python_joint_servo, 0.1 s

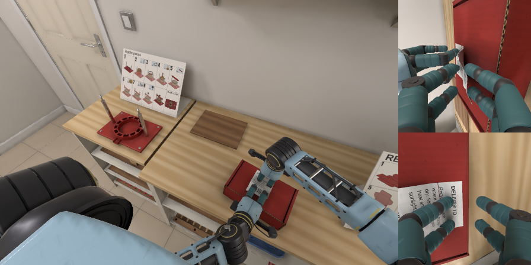R joints 64 7 -87 70 49 -75 70, 534 16 98, 30 -1 -95, 95 -3 30, 29, tips 18 -22 131, 19 23 131, -19 23 131, -19 -22 131. L joints -26 -6 -35 107 -66 -37 54, 429 22 105, 91 -3 -42, -42 2 -91, 8, tips 19 7 132, 19 -17 131, -19 -17 133, -19 12 132. Torso joints 797. Base. Head 35 48. Camera 113 44 696, 55 38 -74, 57 -82 0
right.servo_j([1.109, 0.119, -1.510, 1.226, 0.849, -1.305, 1.215])
right.gripper.move(0.029)
right.move_thumb(0.018, -0.022, 0.131)
right.move_index(0.019, 0.023, 0.131)
right.move_middle(-0.019, 0.023, 0.131)
right.move_ring(-0.019, -0.022, 0.131)
left.servo_j([-0.447, -0.105, -0.606, 1.872, -1.154, -0.637, 0.943])
left.gripper.move(0.008)
left.move_thumb(0.019, 0.007, 0.132)
left.move_index(0.019, -0.017, 0.131)
left.move_middle(-0.019, -0.017, 0.133)
left.move_ring(-0.019, 0.012, 0.132)
torso.move(0.797)
base.move(0.000, 0.000, 0.000)
head.move(0.610, 0.838)

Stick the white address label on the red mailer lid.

right.servo_j([1.101, 0.112, -1.520, 1.208, 0.837, -1.291, 1.218])
right.gripper.move(0.037)
right.move_thumb(0.018, -0.030, 0.133)
right.move_ring(-0.019, -0.030, 0.133)
left.servo_j([-0.443, -0.105, -0.604, 1.871, -1.147, -0.639, 0.937])
left.move_index(0.019, -0.018, 0.132)
head.move(0.608, 0.839)
